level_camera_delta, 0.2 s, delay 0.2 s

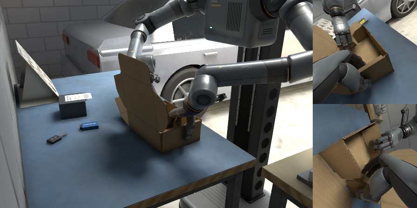R -58 453 996, -44 86 -26, 56 4 -82, 45, tips 17 16 123, 26 78 125, 6 77 125, -17 92 121. L 88 461 843, 1 100 1, 60 0 -80, 26, tips 17 -32 123, 26 -71 125, 6 -78 125, -15 -78 121. Base. Camera 1306, 0 38 93, 100 1 0

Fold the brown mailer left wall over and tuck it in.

R511427511501503495501t500499500i500500500m500500500r500493500 L501500499502502501474t503470487i499522493m500511497r500508499
